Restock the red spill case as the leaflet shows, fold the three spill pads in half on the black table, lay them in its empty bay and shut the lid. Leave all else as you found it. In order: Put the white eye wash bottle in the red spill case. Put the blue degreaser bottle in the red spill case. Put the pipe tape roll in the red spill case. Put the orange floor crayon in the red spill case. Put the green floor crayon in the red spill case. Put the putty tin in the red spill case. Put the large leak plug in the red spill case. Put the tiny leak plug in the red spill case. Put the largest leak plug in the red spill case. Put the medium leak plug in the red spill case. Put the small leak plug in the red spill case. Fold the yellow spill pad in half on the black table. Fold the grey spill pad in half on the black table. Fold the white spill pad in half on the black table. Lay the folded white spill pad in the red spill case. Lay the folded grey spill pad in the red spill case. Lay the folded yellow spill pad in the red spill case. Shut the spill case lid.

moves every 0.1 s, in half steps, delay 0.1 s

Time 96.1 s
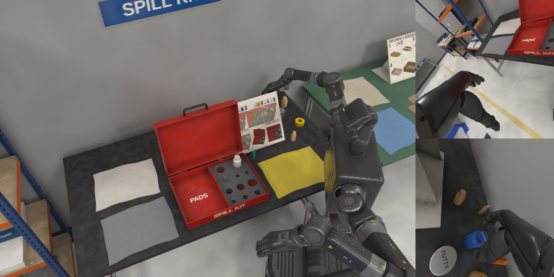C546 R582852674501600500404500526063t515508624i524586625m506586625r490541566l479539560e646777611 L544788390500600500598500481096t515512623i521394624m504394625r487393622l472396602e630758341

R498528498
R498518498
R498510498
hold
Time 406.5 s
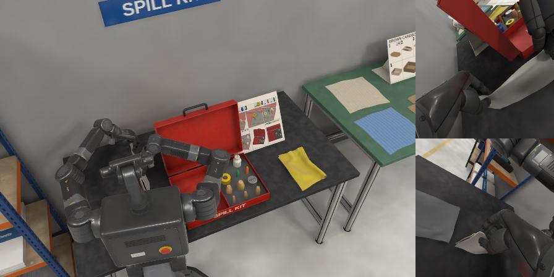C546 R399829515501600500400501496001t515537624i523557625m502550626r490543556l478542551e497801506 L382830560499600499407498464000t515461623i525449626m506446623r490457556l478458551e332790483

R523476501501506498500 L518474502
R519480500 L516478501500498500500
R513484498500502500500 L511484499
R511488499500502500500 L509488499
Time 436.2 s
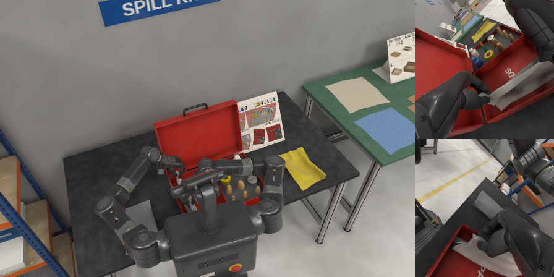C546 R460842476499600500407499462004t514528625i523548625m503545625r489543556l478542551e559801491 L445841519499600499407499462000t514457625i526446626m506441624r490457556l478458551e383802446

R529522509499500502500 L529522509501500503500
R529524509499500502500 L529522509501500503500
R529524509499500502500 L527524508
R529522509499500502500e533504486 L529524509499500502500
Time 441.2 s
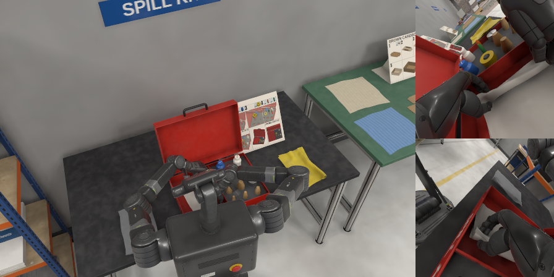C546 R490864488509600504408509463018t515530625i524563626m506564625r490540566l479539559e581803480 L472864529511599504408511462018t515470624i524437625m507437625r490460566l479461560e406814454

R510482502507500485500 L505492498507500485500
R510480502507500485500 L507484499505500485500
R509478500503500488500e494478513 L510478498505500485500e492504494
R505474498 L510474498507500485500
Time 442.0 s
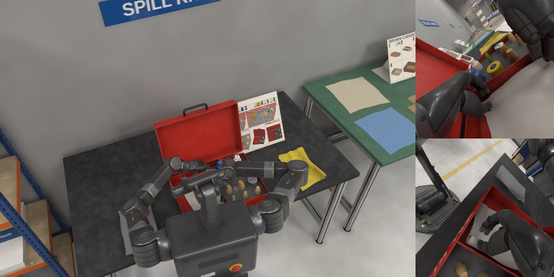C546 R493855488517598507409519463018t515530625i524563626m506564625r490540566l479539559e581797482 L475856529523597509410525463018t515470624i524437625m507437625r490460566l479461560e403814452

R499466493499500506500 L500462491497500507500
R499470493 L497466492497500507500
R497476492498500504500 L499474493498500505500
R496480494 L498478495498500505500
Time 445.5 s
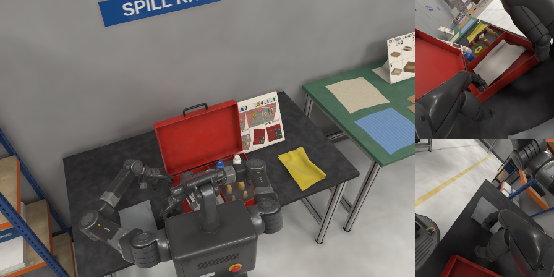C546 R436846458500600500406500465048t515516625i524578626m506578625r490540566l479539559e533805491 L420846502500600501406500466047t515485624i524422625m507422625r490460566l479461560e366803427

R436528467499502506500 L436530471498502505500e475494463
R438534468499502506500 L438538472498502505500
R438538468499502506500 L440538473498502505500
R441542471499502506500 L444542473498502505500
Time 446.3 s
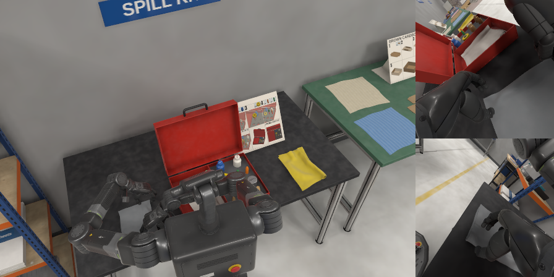C546 R417861449495600498406495467048t515515625i524578626m506578625r490540566l479540559e516816482 L401861493495600498406495467047t515485624i524422625m507422625r490460566l479461560e361805416

R499530497 L499530497
R501516498 L500514500
L503504499
R501498498
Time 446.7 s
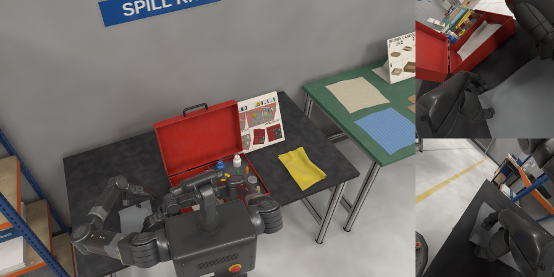C546 R416865449495600498406495467048t515515625i524578626m506578625r490540566l479540559e516818481 L401865493495600498406495468047t515485624i524422625m507422625r490460566l479461560e362806415

Re497492503
hold
hold
hold
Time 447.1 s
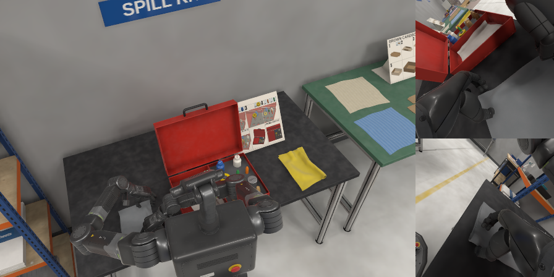C546 R416865449495600498406495467048t515515625i524578626m506578625r490540566l479539559e516817481 L401865493495600498406495468047t515485624i524422625m507422625r490460566l479461560e362806415

hold
hold
R506498501 L504496500
hold
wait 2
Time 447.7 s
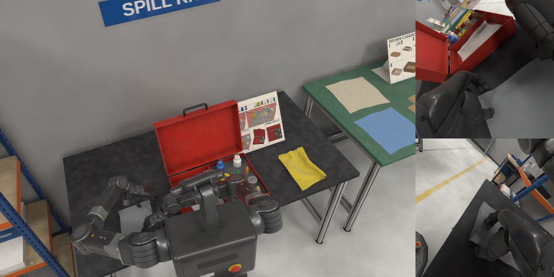C546 R416865449495600498406495467048t515515625i524578626m506578625r490540566l479540559e516817482 L401865493495600498406495468047t515485624i524422625m507422625r490460566l479461560e362806416

L503498499
hold
R501500498 L503500499
R499506497 L503506497
R497512497 L502510496
R496516498 L502514495
R496512498 L502510496
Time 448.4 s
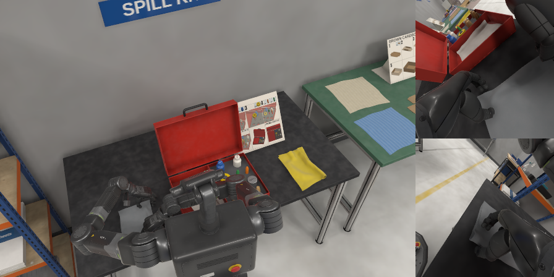C546 R416867449495600498406495467048t515515625i524578626m506578625r490540566l479540559e515818481 L401867493495600498406495468047t515485624i524422625m507422625r490460566l479461560e362807415

R499508497 L503508497
R501506498i500501500 L501504498
Ri500502500 L501504498
Ri500503500 L501506498
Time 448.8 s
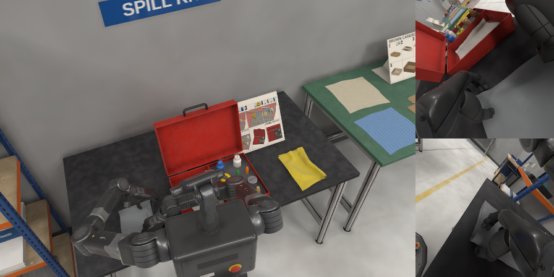C546 R415868449494600498406494467047t515515625i523576625m506578625r490540566l479540559e515819480 L401868493495600498406495468048t515485624i524422625m507422625r490460566l479461560e363808415

Lt501500500
Ri501503500 L501504498i500499500
Ri501504500
Lt501499500
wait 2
Rt500505500i500496501m500495500 Lt500495500i500504500m500505500
R500504500 L499504497500500500500
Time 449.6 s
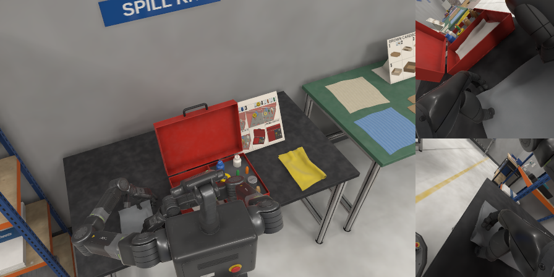C546 R415868449495600498406495467048t515515624i524578625m506578625r490540566l479540559e515819480 L402868493495600498406495468048t515485624i524422625m507422625r490460566l479461560e363808415

R500504500499500497500 L497504497t500495500
R501504498t500505500i500495500m500495500 L495504496501500498500t500495500i500505500m500505500
R501504498t500504500i500494500m500495500 Lt500495500i500505500
Rt500504500 L499502497t500495500i500505500m500505500
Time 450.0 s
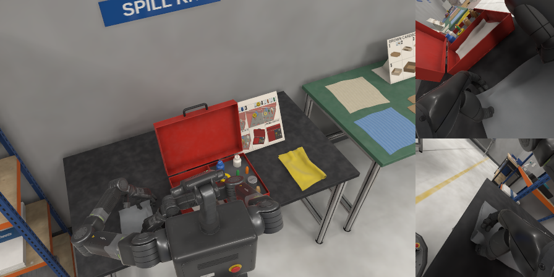C546 R415868448495600498406495467037t515521625i524574626m506572625r490540566l479540559e514818480 L401868493496600499406496467039t515481624i524426625m507428625r490460566l479461560e362808415

R503504499t500504500i500494500m500495500 L499504497498500499500i500505500m500505500
R503504499t500505500i500493500m500495500 L499504497t500495500i500505500
R503506499t500505500i500496500m500495500 L499504497t500495500i500505500m500505500
R503506499t500505500i500499499m500495500 Lt500494500i500505500m500505500
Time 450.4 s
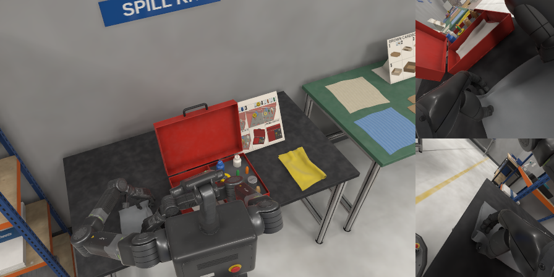C546 R414868448495600498406494467029t515525625i524571626m506567625r490540566l479539559e514818480 L400868492496600498406496467031t515479625i524432625m507434625r490460566l479461560e362808415

R503506499t500505500m500495500 L499504497t500494500i500505500m500505500
R503506499t500506500m500495500 L499504497t500493500i500506500m500505500
R501506498t501506500m500494500 L497504497t500498499i500506500m500505500
Rt500506499i500501500m500494499 Li500507499m500505500
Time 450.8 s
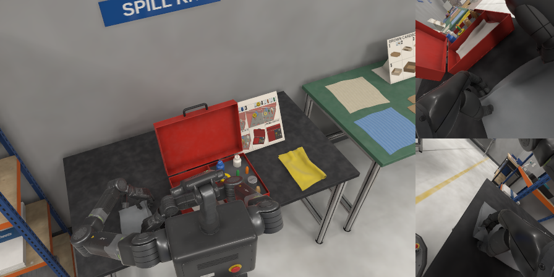C546 R414868448495600498406495467022t515530625i524570625m507563626r490540566l479540559e513818480 L400868492496600499406496467024t515477625i524436626m507439625r490460566l479461560e362807414

R501504498t500506499m500494499 L497504497i499508499m500506500
Rt500506499m500498499 L497504497i499508500m500506500
Li500506500m500506500
R503504499t500504500 Li500506499m500507499
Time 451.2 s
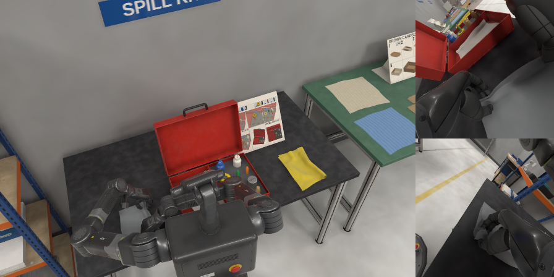C546 R413868448495600498406495467015t515535624i523569625m507560626r490540566l479539559e513818479 L400868492497600498406496467017t515476624i524444626m507444626r490460566l479461560e362808414

Rt500505500 L499504497i500507499m499507499
Lm499507499
Rt500506500 Li500505499
Rt501506498i500500501m499497499 Lt500495500i499502499m500502499
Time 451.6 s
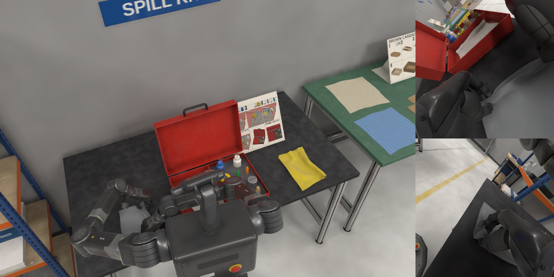C546 R413868448496600498406495467014t515536625i523570625m507561625r490540566l479539559e513818479 L400868492497600498406496467010t515476624i524450625m506451626r490460566l479461560e362808414

Rt501513496i500495500m499493498r500500498l500500498 Lt501488498i498504498m500505497r500500498l500500498
Rt502520492i499492498m499489496r500500497 Lt502481496i497506497m499507495r500500497
Ri499492498l501500497 L501504498t502480495i498508497m499509495l500500497
Rr500500497 Lr500500497
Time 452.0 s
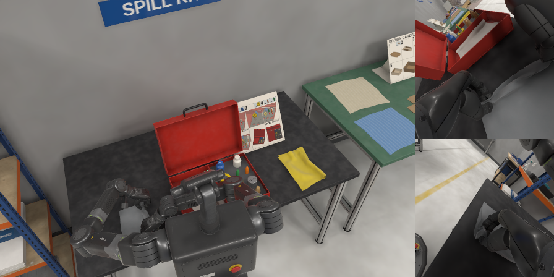C546 R413868448496600498406495467005t515541624i523566624m506558625r490540564l479540558e512818479 L399868492497600498406496467004t515472624i523452624m506452625r490460564l479460558e362807414

Rr500500497l501501498 Lr500500497l501500498
Rl500500498 Lt502482495i498508497m497509496l501499498
Rr500500497l500500498 Li497508497r500500497l501499498
Rl500500498 Ll500500498
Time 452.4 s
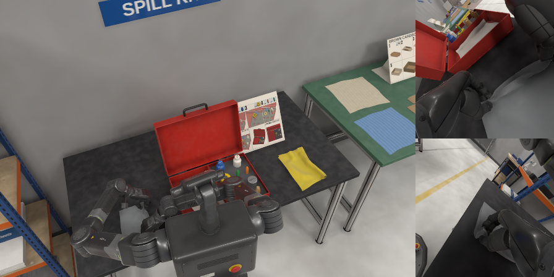C546 R413868448496600498406495467004t515542624i523564624m506558625r490540560l479540555e513818479 L399868492497600498406496467003t515472624i524454624m503454625r490460561l479460555e362807414

Rr500501497l500500498 Lt502481495r500500497l500500498
Rl500501498 Ll500500498
Rr500501498l500501498 Lr500499498l500499498
Rr499501498
R501498498l500501499 L500500500r499499499l500499499
R501490498r499501499 L498492499r499499499l500499499
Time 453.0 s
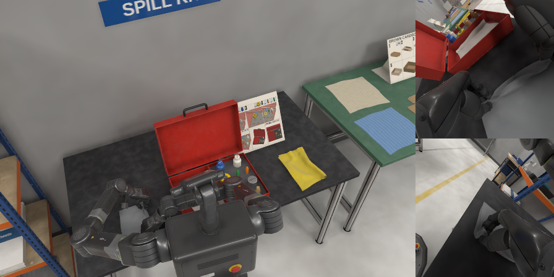C546 R413868448496600498406495467004t515542624i523564624m506558625r490542556l478541551e512818479 L399868492497600498406496467003t515472624i523454624m503454625r490459557l479459552e362807414

R496480498r500502499 L495482498
R495470498 L494472495r500499499
R494460495 L494462495r500499499
R494454493 L494454495
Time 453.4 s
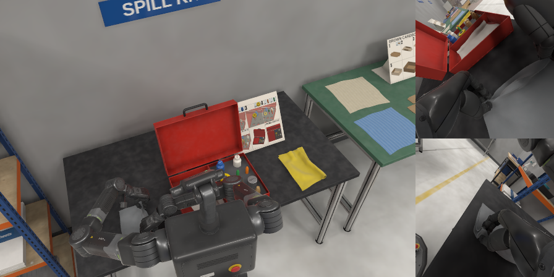C546 R412863447496600498406496467002t515544623i523564624m506558625r490543556l478542551e511816480 L398864491497600498406496467002t515471624i523453624m503454625r490458556l478458551e361806413

R494450495 L494448495
R495450498501500498500 L493448497r500499500
R495450498 L494450495
R495450498502500496500 L493450497501498498500
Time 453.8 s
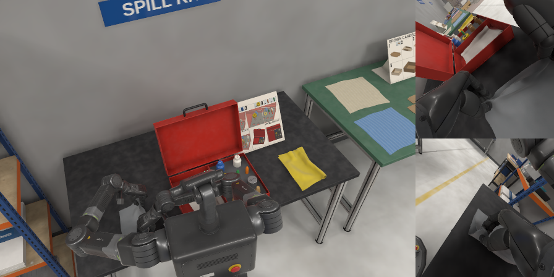C546 R411855447497600498406496467002t516544623i523564624m506558625r490543556l478542551e508812481 L396856491497600498406496467002t515471624i523453624m503454625r490457556l478458551e359802412

R495450496e481456513 L494450495
R495450496e480442520 L494450495
R497450497501500498500 L493450497501500498500
R497450497501498498500 L495450498
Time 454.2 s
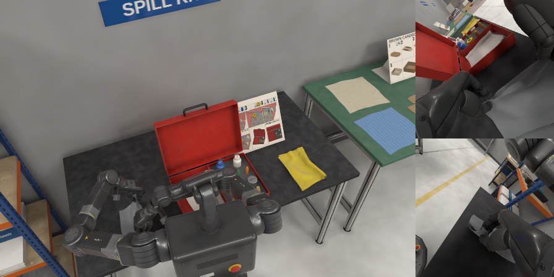C546 R409846447498600499406498467002t516544623i523564624m506558625r490543556l478542551e505803484 L395847490498600499406497467002t515471624i523453624m503454625r490457556l478458551e357799411

R497448497502498496500e482452507 L495450498501500498500
R498450499e484440511 L495450496501498498500
R502452501e488440512 L498452499
R507456503501500498500e495448511 L504454500501498498500
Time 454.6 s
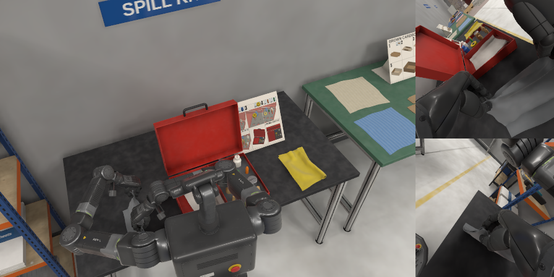C546 R409836446500600500406500466002t516544623i523564624m506558625r490543556l478542551e503793486 L393837490499600500406499466002t515471624i523453624m503454625r490457556l478458551e356796410

R513458506e503450512 L511456505
R519462511e510456513 L516460507
R527468512500498500500 L523466512
R533470515 L528468515500498500500
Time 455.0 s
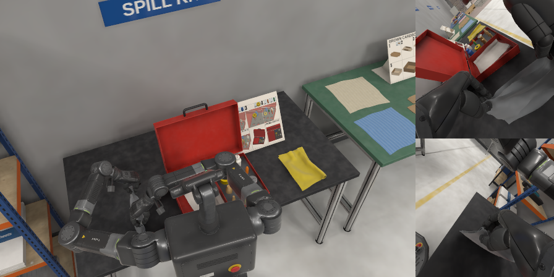C546 R411829448501600500406501466002t516544623i523564624m506558625r490543556l478542551e505785489 L395829491500600500406500465002t515471624i523453624m503454625r490457556l478458551e357794413

R536470518500498500500e528504510 L535470516
R538472519 L538472517500498500500
R540474518500498500500 L538472517500498500500
R540474518 L538472517
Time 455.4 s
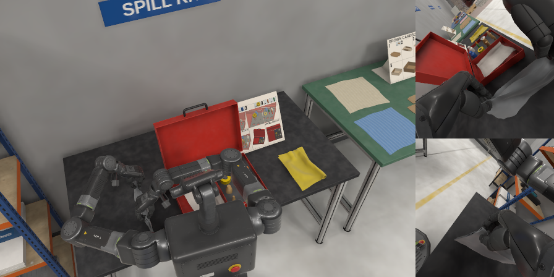C546 R418824452500600500406501465002t516544623i523564624m506558625r490543556l478542551e512785492 L402824495500600500407500464002t515471624i523453624m503454625r490457556l478458551e359793418

R540472518500498500500 L538472517500498500500
R539472520 L539472520e511488529
R540476518501498498500 L539474520500498500500
R540478518 L540476518
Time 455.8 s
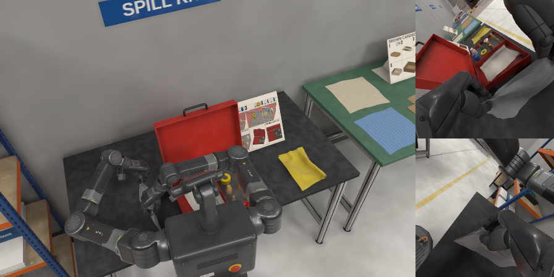C546 R424820456500600500407500464002t516544623i523564624m506558625r490543556l478542551e519783494 L408820499500600500407500463002t515471624i523453624m503454625r490457556l478458551e361791424

R540480518498498499500 L540480518
R542484519 L543484517500498500500
R543488517 L545488518
R545492518 L545492518
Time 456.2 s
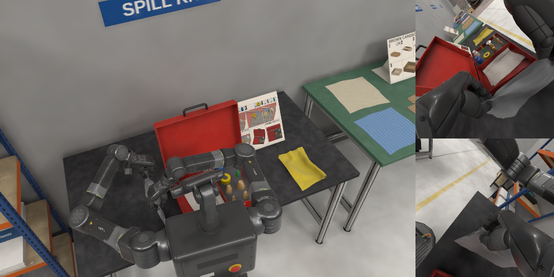C546 R433816460501600500407501463002t516544623i523564624m506558625r490543556l478542551e526783496 L416817503500600499407500462002t515471624i523453624m503454625r490457556l478458551e364791430

R547496517 L546494519
R546498519 L546498519
R547498517e545496503 L546498519
R547498517 L547498517
